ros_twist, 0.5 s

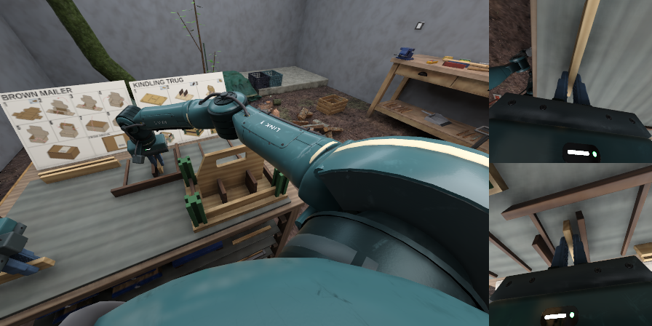R 652 -123 62, 19 -7 -98, 34 94 0, 11. L 513 234 53, 0 0 -100, 94 -34 0, 11. Base. Head -43 43. Camera 91 -56 489, 54 -49 -68, -68 -74 0

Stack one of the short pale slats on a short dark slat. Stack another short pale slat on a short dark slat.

right_twist: {linear: {x: 0.001, y: -0.001, z: 0.050}, angular: {x: 0.00, y: 0.00, z: 0.00}}
right_gripper: {position: 0.000}
left_twist: {linear: {x: -0.001, y: 0.000, z: 0.050}, angular: {x: 0.00, y: 0.00, z: 0.00}}
left_gripper: {position: 0.000}
cmd_vel: {linear: {x: 0.000, y: 0.000}, angular: {z: 0.000}}
head: {pan: 0.00, tilt: 0.00}
